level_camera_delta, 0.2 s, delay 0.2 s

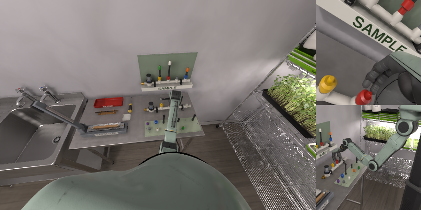R 116 732 608, 0 100 0, 14 0 99, 36, tips 19 28 148, 30 85 149, 7 82 149, -13 50 73. Base. Head 25 51. Camera 818, 0 78 63, 100 0 0

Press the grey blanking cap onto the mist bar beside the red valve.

R490449493500511500501t500500500i501500501m501501501r500499506 B500500500 E500500
